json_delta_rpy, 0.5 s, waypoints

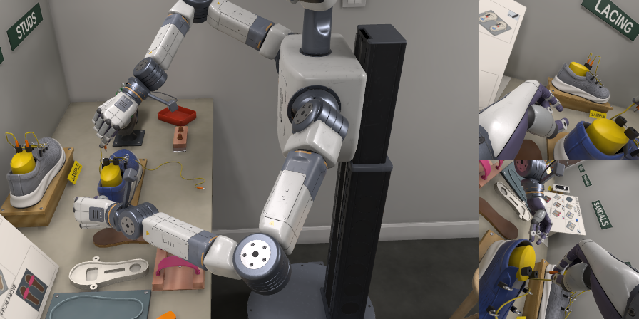R 608 36 194, 58 4 -81, 24 95 21, 0, tips 15 40 125, 16 55 126, 7 44 68, -10 42 60, -21 41 55. L 633 164 101, 28 -87 -42, -96 -22 -17, 6, tips 15 -32 124, 15 -62 125, 6 -43 74, -10 -40 66, -21 -39 59. Base. Camera 272 1180 870, -2 -84 -54, -100 3 -1

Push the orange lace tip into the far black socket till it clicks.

{"right": {"position": {"x": -0.3, "y": 3.5, "z": -13.0}, "rotation": {"roll": -13.1, "pitch": -4.1, "yaw": 13.1}, "thumb": {"thumb_x": 0.3, "thumb_y": 6.6, "thumb_z": -2.0}, "index": {"index_x": 1.1, "index_y": -5.9, "index_z": -1.9}, "middle": {"middle_x": 0.0, "middle_y": 0.0, "middle_z": -0.4}, "ring": {"ring_x": -0.2, "ring_y": 0.1, "ring_z": -0.6}, "little": {"little_x": 0.4, "little_y": 0.0, "little_z": 0.1}}, "left": {"position": {"x": -0.1, "y": 0.1, "z": -5.1}, "rotation": {"roll": 0.1, "pitch": 0.1, "yaw": 0.1}, "thumb": {"thumb_x": 0.1, "thumb_y": -0.2, "thumb_z": 0.0}, "index": {"index_x": -0.1, "index_y": -0.2, "index_z": 0.0}, "middle": {"middle_x": -0.1, "middle_y": -0.1, "middle_z": -0.2}, "ring": {"ring_x": 0.0, "ring_y": 0.0, "ring_z": 0.1}, "little": {"little_x": 0.2, "little_y": 0.0, "little_z": 0.0}}}
